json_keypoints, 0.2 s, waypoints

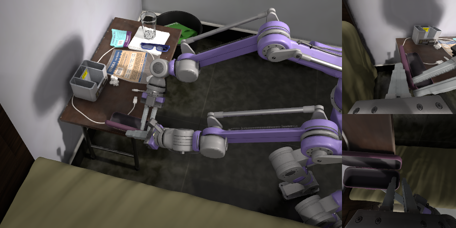R 663 -346 47, 45 58 -68, -80 61 -1, 16. L 724 -341 60, 64 -62 -45, -64 -76 13, 0. Camera 822 387 1194, -19 -55 -81, -95 32 1
{"right": {"points": [609.3, -415.4, 128.6, 677.5, -356.6, 47.2, 649.1, -335.0, 46.8]}, "left": {"points": [646.5, -266.7, 113.9, 717.2, -348.7, 61.2, 730.1, -333.5, 58.7]}}

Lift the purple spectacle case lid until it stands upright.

{"right": {"points": [610.0, -414.0, 127.5, 678.3, -355.4, 46.1, 649.9, -333.8, 45.7]}, "left": {"points": [646.5, -266.6, 114.0, 717.2, -348.7, 61.3, 730.0, -333.5, 58.8]}}
